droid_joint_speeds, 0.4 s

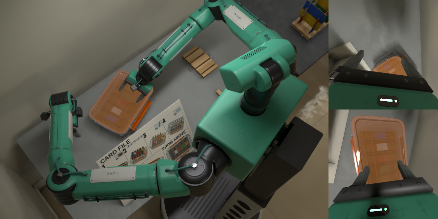R joints 70 28 -104 102 50 -46 -14, 551 8 146, 28 40 -87, 92 15 37, 81. L joints 79 42 -101 84 -91 70 -93, 631 257 181, -6 -8 -99, 71 -70 1, 110. Torso joints 801. Base. Camera -10 584 1749, 22 -35 -91, -80 -60 3

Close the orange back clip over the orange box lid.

[-0.42, 0.37, 0.13, 0.43, -1.01, 0.26, 0.34, 0.00, -0.05, -0.03, 0.03, -0.05, 0.09, -0.01, 0.65, 0.00, -0.002, 0.000, 0.000, 0.000]
